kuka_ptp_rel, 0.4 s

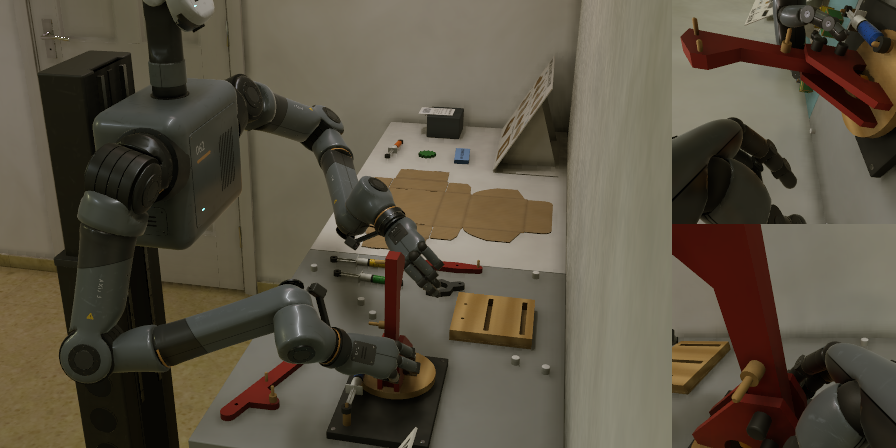R joints -15 17 -11 127 40 -58 29, 474 -125 84, 3 71 -71, 100 -2 2, 59, tips 17 10 123, 27 86 125, 6 85 124, -13 40 67. L joints 28 64 -63 125 -10 -30 24, 529 66 142, 71 0 -71, -25 94 -24, 13, tips 17 -26 123, 25 -67 125, 6 -44 75, -13 -40 67. Torso joints 640. Base. Camera 721 -1365 907, -24 88 -41, 97 25 -1

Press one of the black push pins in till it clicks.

R: PTP_REL {A1 -0.04, A2 -0.37, A3 -0.70, A4 -0.54, A5 -0.69, A6 0.59, A7 -0.08}
R: GRIP(50.9)
R: SET_thumb({thumb_x 0.0, thumb_y -1.7, thumb_z 0.0})
R: SET_index({index_x -0.6, index_y -6.7, index_z 0.0})
R: SET_middle({middle_x 0.0, middle_y -6.3, middle_z 0.1})
L: PTP_REL {A1 -0.03, A2 0.03, A3 0.03, A4 -0.01, A5 -0.01, A6 0.05, A7 0.02}
